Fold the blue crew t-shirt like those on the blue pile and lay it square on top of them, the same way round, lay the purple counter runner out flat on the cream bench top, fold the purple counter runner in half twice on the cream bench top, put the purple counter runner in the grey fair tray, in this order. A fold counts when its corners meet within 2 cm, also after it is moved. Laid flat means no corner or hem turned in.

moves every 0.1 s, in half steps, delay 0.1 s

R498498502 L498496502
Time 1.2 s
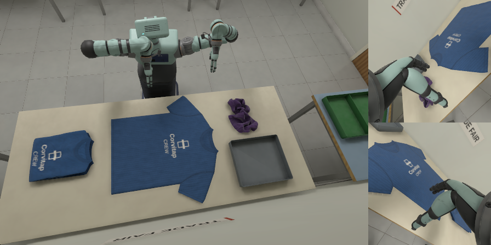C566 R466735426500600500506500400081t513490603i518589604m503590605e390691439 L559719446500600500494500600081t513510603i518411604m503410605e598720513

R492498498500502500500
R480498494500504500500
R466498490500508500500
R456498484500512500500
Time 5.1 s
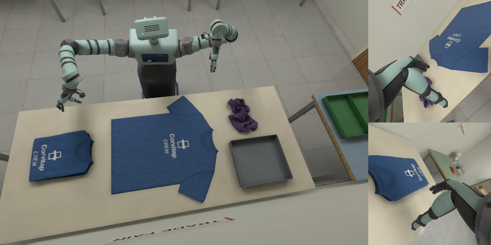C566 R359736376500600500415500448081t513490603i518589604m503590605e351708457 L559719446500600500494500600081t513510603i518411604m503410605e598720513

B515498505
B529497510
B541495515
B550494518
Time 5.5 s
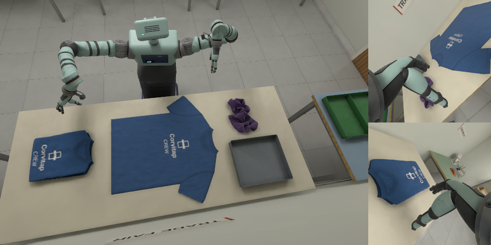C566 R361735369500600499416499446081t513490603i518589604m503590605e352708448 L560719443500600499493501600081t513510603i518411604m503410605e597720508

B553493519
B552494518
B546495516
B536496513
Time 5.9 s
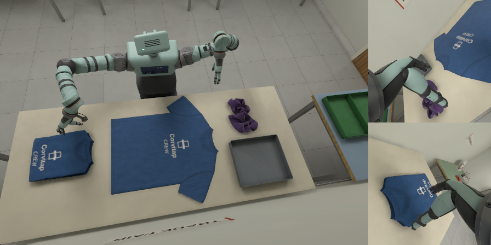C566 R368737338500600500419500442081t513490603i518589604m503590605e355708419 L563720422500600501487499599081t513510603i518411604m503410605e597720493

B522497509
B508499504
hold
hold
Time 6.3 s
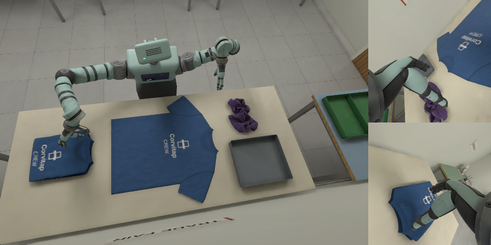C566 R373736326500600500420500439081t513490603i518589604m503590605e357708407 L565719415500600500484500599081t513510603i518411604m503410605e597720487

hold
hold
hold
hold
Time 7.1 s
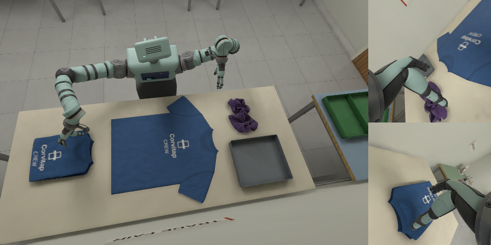C566 R373736327500600500420500439081t513490603i518589604m503590605e358708406 L565719416500600500484500599081t513510603i518411604m503410605e597720487

L500500500
L502504498500498500500
L504508494500498502500e502504496
L506514490500496502500e506512490
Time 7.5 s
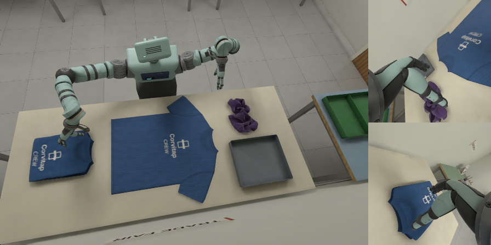C566 R373736326500600500420500439081t513490603i518589604m503590605e358708406 L566720415500600500484500599081t513510603i518411604m503410605e597720487

L508522486500494502500e506516488
L508528480500494502500e506516490
L508534476500494504500e506516488
L508538472500494504500e508520486
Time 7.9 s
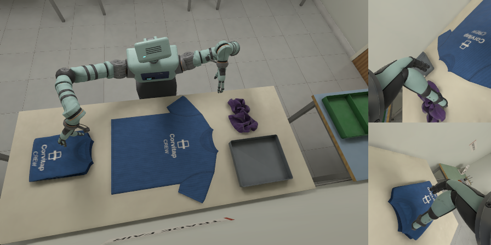C566 R373736326500600500420500439081t513490603i518589604m503590605e358708406 L568726411498600501480499598081t513510603i518411604m503410605e599724484

L508542470e508522482
L504546468500496502500e508522480
L500548464e508522474
L498550462498498502500e508524474
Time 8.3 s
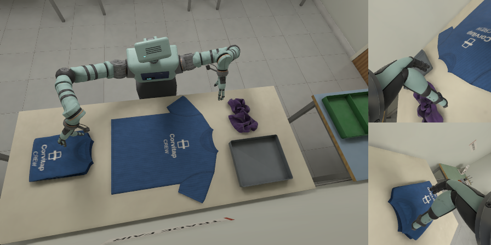C566 R373736326500600500420500439081t513490603i518589604m503590605e358708406 L569737403495600501476498597081t513510603i518411604m503410605e601729480

L494552462e506522472
L490552462500500500500e506518468
L486550464500502500500e504516464
L484548466500504498500e504512468
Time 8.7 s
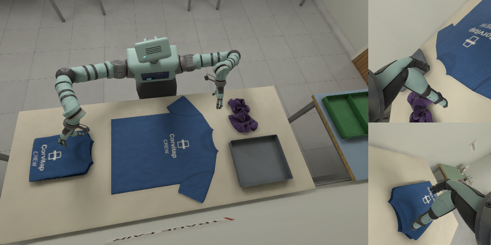C566 R373736326500600500420500439081t513490603i518589604m503590605e358708406 L568749394495600501476498597081t513510603i518411604m503410605e602734474

L482546468498504498500e502512468
L480540472498504498500e502510470
L482536476500506496500e502506472
L482532480500506496500e500500474
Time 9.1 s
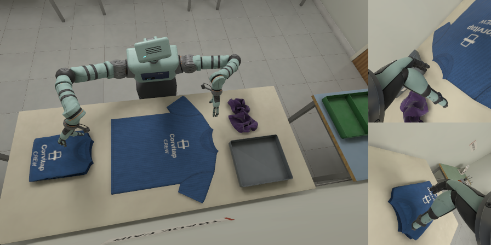C566 R373736326500600500420500439081t513490603i518589604m503590605e358708406 L564759387497600501479499598081t513510603i518411604m503410605e602736467

L482528484498506498500e500504478
L484522488498506498500e500506480
L488516490e500498486
L492512494500502498500
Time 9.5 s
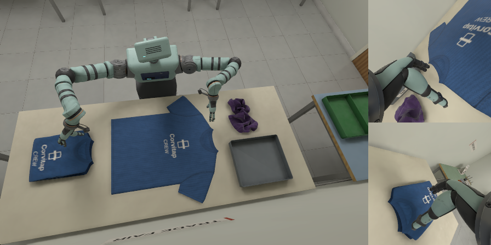C566 R373736326500600500420500439081t513490603i518589604m503590605e358708406 L560765383499600500484499599081t513510603i518411604m503410605e602735463

L496506498
L498500502498502500500
hold
hold
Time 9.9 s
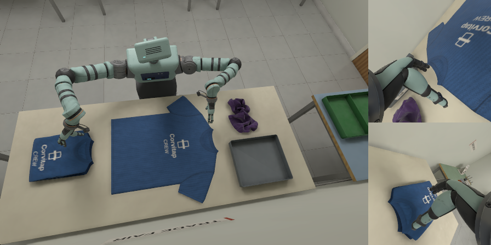C566 R373736326500600500420500439081t513490603i518589604m503590605e358708406 L559766381500600500485500599081t513510603i518411604m503410605e602735462

hold
L500498502
hold
hold
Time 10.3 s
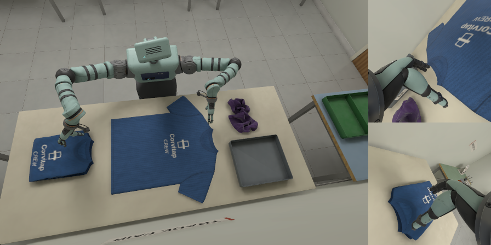C566 R373736326500600500420500439081t513490603i518589604m503590605e358708406 L559767381500600500485500599081t513510603i518411604m503410605e602736462

R504500502498500496500
R512506500498500490500
R520514498496500484500
R532522498494500476500
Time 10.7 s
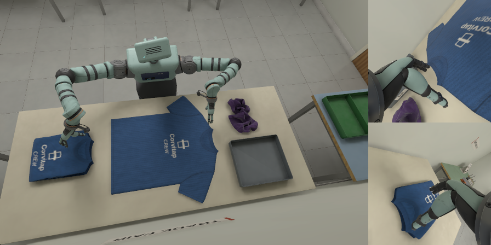C566 R375737326505600499420503439081t513490603i518589604m503590605e357709406 L559767381500600500485500599081t513510603i518411604m503410605e602736462

R542528498494502468500
R550528500494506460500e494510500
R560528502494508450500
R572526506494512440500
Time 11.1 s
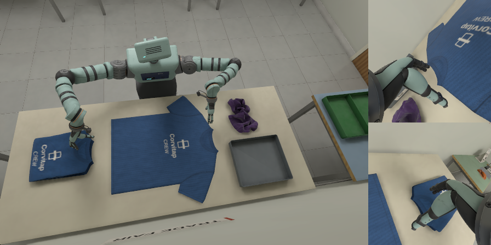C566 R388745325536593493423525442081t513490603i518589604m503590605e355712407 L559766381500600500485500599081t513510603i518411604m503410605e602735462

R580520511498518432500
R586508513502524422500
R590496517509530414500
R586480523519536406500
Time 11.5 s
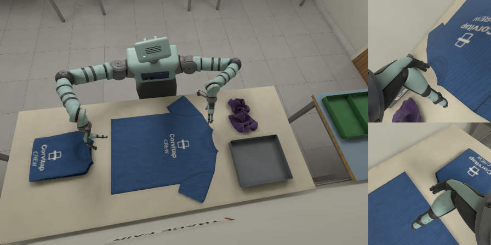C566 R406747327573566485436560453081t513490603i518589604m503590605e352716408 L559767381500600500485500599081t513510603i518411604m503410605e602736462

R580464525529544400500
R568450524539550394500
R554438520549552390500e482520522
R538430514559554388500e482522522
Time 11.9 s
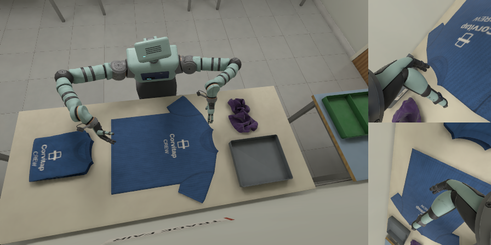C566 R424735331591498458499600493081t513490603i518589604m503590605e347721414 L559767381500600500485500599081t513510603i518411604m503410605e602736462

R520426504563552386500
R502424492561552386500
R486428482559552390500
R472442474559552394500
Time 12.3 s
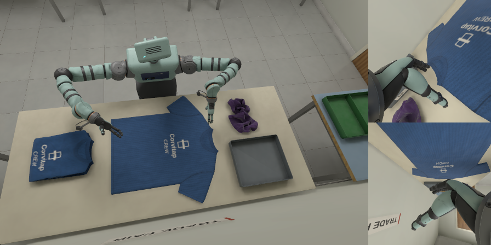C566 R424718328547466418576562519081t513490603i518589604m503590605e344723419 L559767381500600500485500599081t513510603i518411604m503410605e602735462

R464462472563550394500
R460486478569546396500
R460514484575544400500
R460536494575542406500
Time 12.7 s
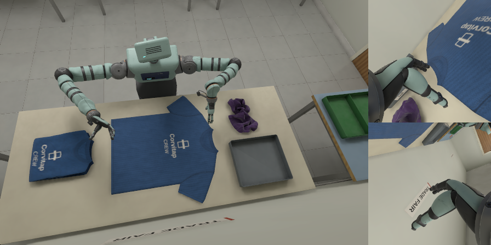C566 R415716322501493400600493501081t513490603i518589604m503590605e343725420 L559767381500600500485500599081t513510603i518411604m503410605e602736462

R464554508575542416500e496516498
R470570522574542424500e496518498
R476578536572540434500e496516500
R480578548570538444500e496518500
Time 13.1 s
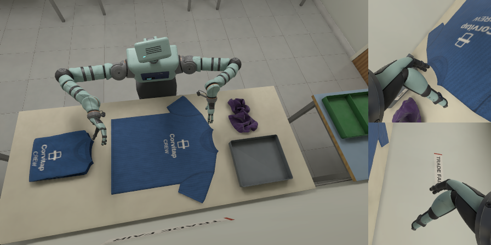C566 R408731324485554417573449454081t513490603i518589604m503590605e343727420 L559767381500600500485500599081t513510603i518411604m503410605e602736462

R486576558568536452500e496518500
R490570564562534462500e498516498
R492562566556530470500e498518498
R492552568552526478500e496518500
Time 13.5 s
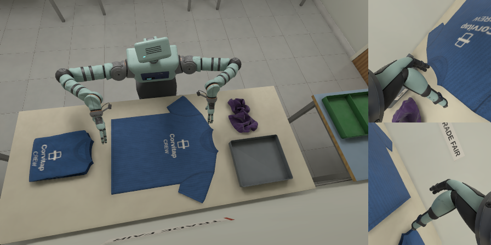C566 R405751340493592462536466413081t513490603i518589604m503590605e341730422 L559767381500600500485500599081t513510603i518411604m503410605e602735462

R494542566546524484500e496514500
R494532558538520488500e498510500
R494524550530514492500e500504502
R496516542524510496500e498504502
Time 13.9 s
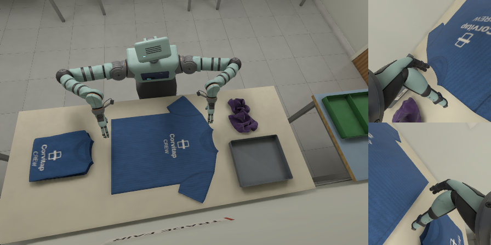C566 R405759353499600491520491402081t513490603i518589604m503590605e340732423 L559767381500600500485500599081t513510603i518411604m503410605e602735462

R496510532518508498500e498504500
R496506520512506498500
R498500512
R498498506
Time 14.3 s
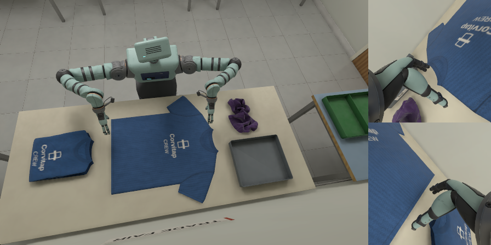C566 R404761358500600500515500401081t513490603i518589604m503590605e340732423 L559767381500600500485500599081t513510603i518411604m503410605e602735462

hold
hold
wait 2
R496498504
hold
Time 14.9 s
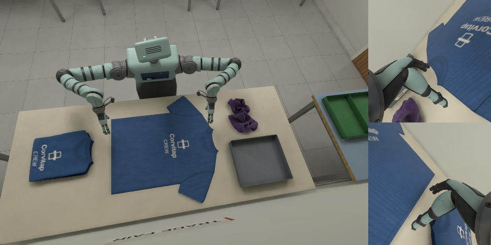C566 R404761358500600500515500401081t513490603i518589604m503590605e340732423 L559767381500600500485500599081t513510603i518411604m503410605e602735462

hold
R498498504 Lm500501500
R498504504t500505501i500495501m500495500 L500504504t500495501i500505501m500505500
R498512504 L500510504
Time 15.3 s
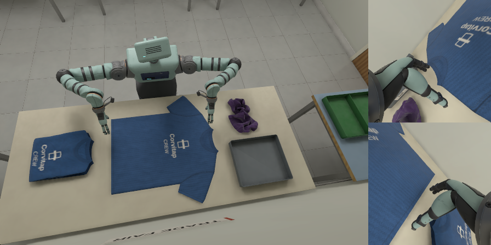C566 R404762358500600500515500401081t513491604i518587605m503588605e340733423 L559767381500600500485500599081t513509604i518413605m503412605e602736462

R498524504t500504501i500495501m500495500 L498520502t500495501i500505501m500505500
R498532504t500506500i500495500m500495500 L498528502t500495500i500505500m500505500
R498538502t500505500m500495500 L498532502t500498500i500501500m500501500
R500540502t500509501i500495501m500497500e496536494 L496534502t500489501i500506501m500503500
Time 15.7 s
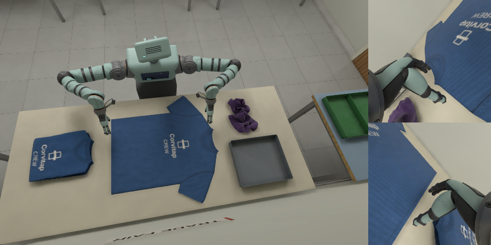C566 R404769358500600500515500401070t513498605i518580605m503582605e339738423 L558773381500600500485500599072t513503604i518419606m504418605e603739462

R500542504t500501500i500499500m500498500 L496534502t500498500i500501500
R498542504t500499500 L496534502t500492501i500505501m500503500
R498540502i500501499 L496532504t500503499i500499499m500501500
R500540502 L496532504
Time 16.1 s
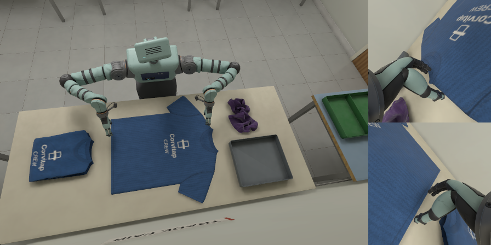C566 R404778358500600500515500401067t513500605i518579606m504580605e339744423 L558781381500600500485500599063t513497605i518422606m504420605e603743461

R500540504i500501500 L496534502
R498540504e502540500 L498534502t500502500e498540496
R498538502 L498534502
R500536502 L496530502
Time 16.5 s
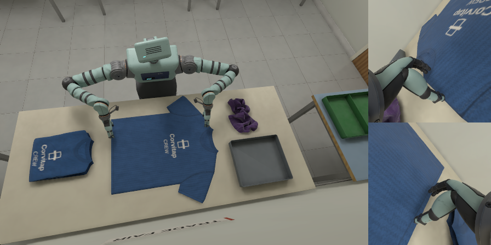C566 R404788358500600500515500401068t513499605i518580605m504580605e339753424 L557790381500600500485500599068t513501604i518421605m504420605e603752461

R500528502 L496522502
R498518502 L498514502
R498506502 L500506502
hold
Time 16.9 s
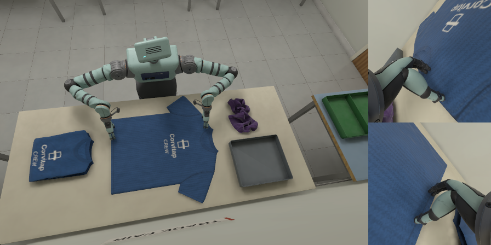C566 R404793358500600500515500401068t513499605i518580605m504580605e339757424 L556794381500600500485500599068t513501605i518420605m504420605e602755461

hold
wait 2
L500494502
R500498500 L500494504
hold
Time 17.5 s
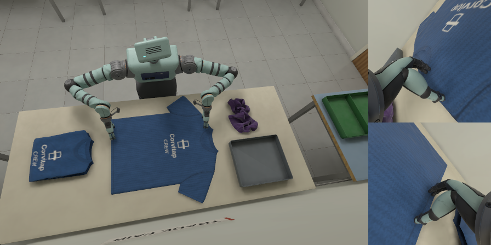C566 R404793358500600500515500401068t513499605i518580605m504580605e339757424 L556793381500600500485500599068t513501605i518420605m504420605e602755461

hold
hold
R500500502 L500500502
R500502502 L500502502
R498502502 L500504502
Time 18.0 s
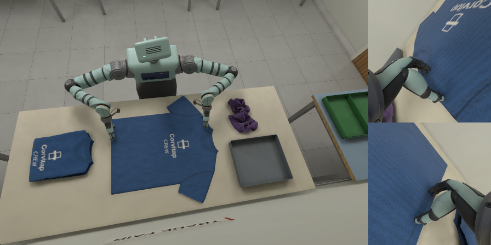C566 R404794358500600500515500401068t513499605i518580605m504580605e339757424 L556794381500600500485500599068t513501605i518420605m504420605e602755461

R498504504 L500504502
R500504504 L500504502
R500502502 L502502502
R500500502 L502500502
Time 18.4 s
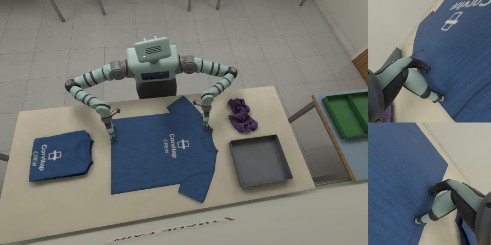C566 R404795358500600500515500401068t513499605i518580605m504580605e339758424 L556795381500600500485500599068t513501605i518420605m504420605e602756461

hold
hold
R500500502 L500500502
L500502502
R498502502 L500502502
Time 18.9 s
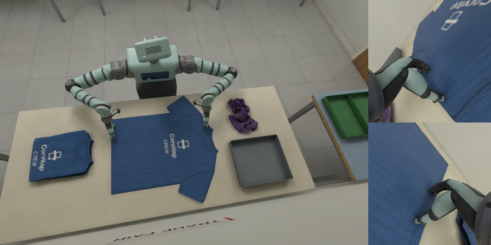C566 R404796358500600500515500401068t513499605i518580605m503580605e339759424 L556796381500600500485500599068t513501605i518420605m504420605e602756461

L500502502
R500502500 L500502502
hold
hold
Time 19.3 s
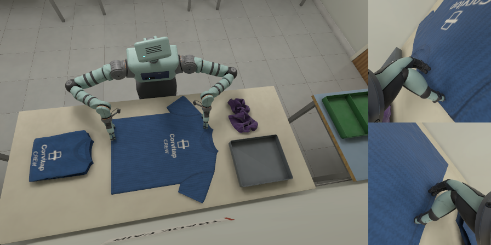C566 R404796358500600500515500401068t513499605i518580605m503580605e339759424 L556796381500600499485501599068t513501605i518420605m504420605e602757461

Rt500502500i500498500m500498501 Lt500498500i500502500m500503500
Rt500506500i500496500m500497500 Lt500492501i500507501
Rt500518501i500489501m500493500 Lt501482500i500513501m500507500
Rt501529498i500482500m500489499 Lt501476499i500516500m500509500
Rt501522498i500486499 Lt501482499i500512500
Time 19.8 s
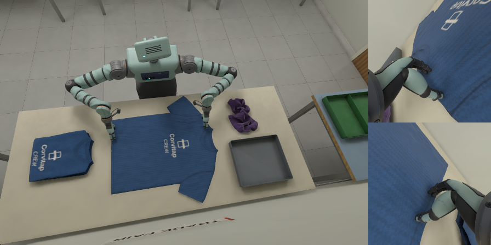C566 R404796358500600500515500401047t513512605i518570606m504573605e339759424 L556796381500600500485500599048t513489605i518430606m504426605e602757461

Rt501516497i500489498m500492499 Lt500487498i500511499m500508500
Rt500508498i500489498m500489500 Li500509499m500509500
Rt500501499i500493499m500492500 Lt500498499m500508500
Rt499498501i500496500m500494501
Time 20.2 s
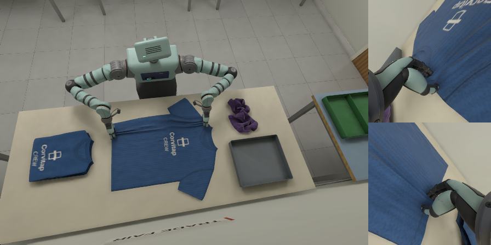C566 R404796358500600500515500401021t514527603i518559604m504562604e340759424 L556796381500600499485501599028t514477603i518438605m504435605e602757461

Rt499497501 Lt499502500m500503500
Rt499496501i500501501m500500501 Lt499503501i500501500m500501501
Rt499490501i500506501m500506501 Lt499508501i500495500m500496500
Rt499484501i500512501m500512501 Lt499513501i500489500m500491500
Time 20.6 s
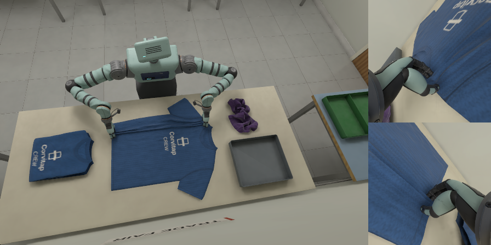C566 R404796358500600500515500401024t513522604i518559605m504560605e339759424 L556796381500600499485501599029t513480604i518440605m504438605e602757461

Rt500484501i500514501m500513501 Lt500514500i500488500m500490500
Rt500486500i500512500m500511500 Lt500512500i500489500m500491500
Rt500490500i500509499m500508500 Lt500510500i500492500m500493501
Rt500493500i500506499m500506500
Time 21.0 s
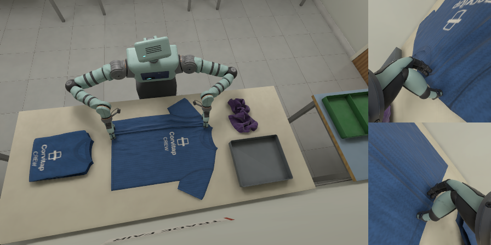C566 R404796358500600500515500401054t513506604i518573605m504572605e339759424 L556796381500600500485500599054t513494604i518427605m504428605e602757461

Lm499496501
Rt500502500i500499500m500501500 Lt500495500i500502500m500500501
Rt501516499i500490500m500495500 Lt501481499i500511500m500505500
Rt502530496i499481499m500490499 Lt502469495i499520498m500510499
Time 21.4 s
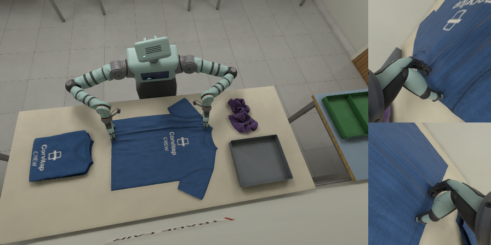C566 R404796358500600500515500401055t513506604i518573605m504574605e339759424 L556796381500600499485501599050t513491604i518428605m504428605e602757461

Rt503539490i499475496m500486498 Lt503465491i499523496m500513498
Ri500479496m500486498 Lt502476492i500518496m500513498
Rt501513496i500488497m500489499 Lt500493499i500509499
Rt499498503i500495500m500494501 Lt499504503i500503501m500504501
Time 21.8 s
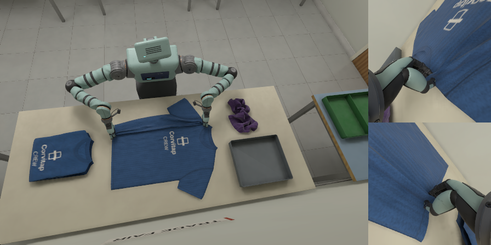C566 R404796358500600500515500401005t515538598i517553603m504558603e339759424 L556796381500600500485500599006t515463599i517446603m504442603e602757461

Rt498494503i500498500m500498501 Lt499506503i500501501
Rt499494503i500499501m500500501 Lt499506502i500499500m500500501
Rt499489503i500505501m500504501 Lt499510503i500495501m500497501
Rt499483503i500511502m500508502 Lt499516502i500490501m500493501
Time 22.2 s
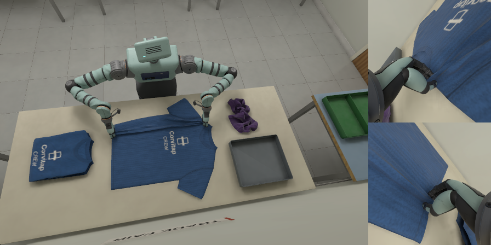C566 R404796358500600500515500401011t514530602i517553604m504556604e339759424 L556796381500600500485500599014t514471603i517446604m504443604e602757461

Rt499483502i500512501m500509501 Lt499516502i501489501m500492501
Rt499485501i501511501m500508501 Lt499513501i501489501m500492501
Rt499489501i501509501m500507501 Lt500510501i501492501m500494501
Rt500492500 Lt500507500i500494501
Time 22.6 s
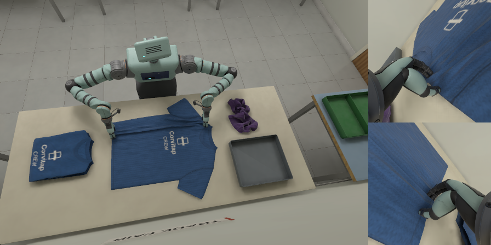C566 R404796358500600500515500401039t512513604i518565605m504565605e339759424 L556796381500600499485500599039t512487605i518435605m504435605e602757461

Ri500505500m500504501 Lm500497501
Rt501505500i500499500m500501500 Lt500495500i500501500m499500500
Rt501518498i499490499m500496499 Lt501482498i500509499m500504499
Rt502530493i499482496m500491498 Lt502470493i499517496m500509498
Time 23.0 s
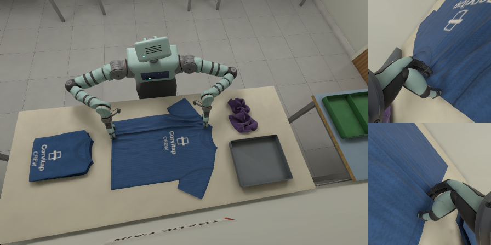C566 R404796358500600500515500401042t513512604i518566605m504566605e339759424 L556796381500600499485501599040t513487605i518434605m503434605e602757461

Rt503535487i499477493m500488497 Lt503466488i499522494m500512497
Rt503525489i500482494m500489497 Li500517495m500511498
Rt501509497i500492498m500494499 Lt501492497i500508498
R498498504t500504500i500494499m500497501 Lt500497500i500506499m500503501
